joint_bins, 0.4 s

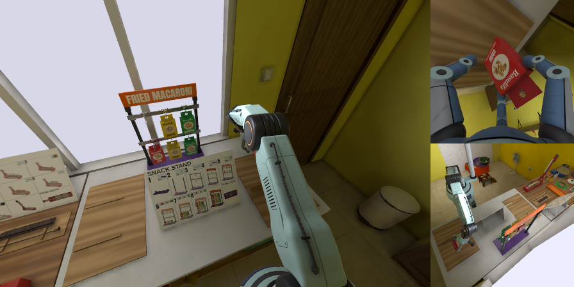R joints 13 57 58 -36 68 97, 602 -283 967, -16 -53 -83, -2 -84 54, 87, tips 0 -57 147, 43 22 146, -43 23 146. Torso joints 318. Base. Camera 48 180 1578, 70 -26 -66, -35 -94 0

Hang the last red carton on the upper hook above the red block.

96 101 158 132 117 110 130 128 128 128 128 128 128 128 128 128 128 128 128 128
